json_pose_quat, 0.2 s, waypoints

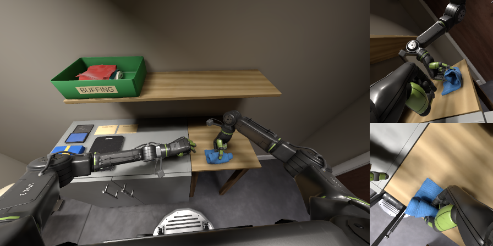R 387 -207 838, -81 12 -58, 59 11 -80, 4, tips 14 33 124, 16 58 124, 7 45 63, -11 43 56, -22 41 51. L 409 -77 875, 16 -65 -74, -16 72 -67, 0, tips 21 -44 80, 17 -48 124, 6 -43 74, -10 -40 66, -22 -38 60. Base. Camera 102 -7 1441, 66 -5 -75, -8 -100 0
{"right": {"position": [0.387, -0.207, 0.838], "rotation": [0.374, -0.611, -0.646, 0.264], "gripper": 0.004, "thumb": [0.014, 0.033, 0.124], "index": [0.016, 0.058, 0.124], "middle": [0.007, 0.045, 0.063], "ring": [-0.011, 0.043, 0.056], "little": [-0.022, 0.041, 0.051]}, "left": {"position": [0.409, -0.077, 0.875], "rotation": [0.045, -0.105, 0.927, -0.357], "gripper": 0.000, "thumb": [0.021, -0.044, 0.080], "index": [0.017, -0.048, 0.124], "middle": [0.006, -0.043, 0.074], "ring": [-0.010, -0.040, 0.066], "little": [-0.022, -0.038, 0.060]}, "base": [0.000, 0.000, 0.000]}

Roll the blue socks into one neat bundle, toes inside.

{"right": {"position": [0.385, -0.208, 0.837], "rotation": [0.381, -0.609, -0.640, 0.275], "gripper": 0.000, "thumb": [0.016, 0.043, 0.121], "index": [0.017, 0.051, 0.122], "little": [-0.021, 0.042, 0.052]}, "left": {"thumb": [0.021, -0.045, 0.081], "index": [0.017, -0.047, 0.124], "middle": [0.006, -0.044, 0.074]}}
